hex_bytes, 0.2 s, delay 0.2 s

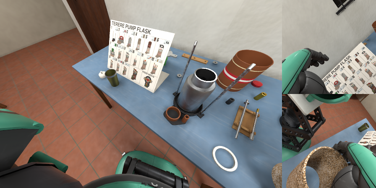R 405 239 -72, 3 100 2, -97 2 26, 96, tips 16 -17 120, 21 115 118, 4 113 122, -13 110 120, -28 106 101. L -246 -21 349, 29 93 22, -75 36 -55, 96, tips 15 12 123, 21 -106 124, 4 -106 125, -13 -107 122, -28 -104 102. Base. Head 19 41. Camera 450, -6 81 58, 100 8 0

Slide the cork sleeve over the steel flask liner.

7238AB57D8B26DF802000800800800800800800800800800800800800800800800800800800800800800000800800800800800800800800800800800800800800800800800800800800
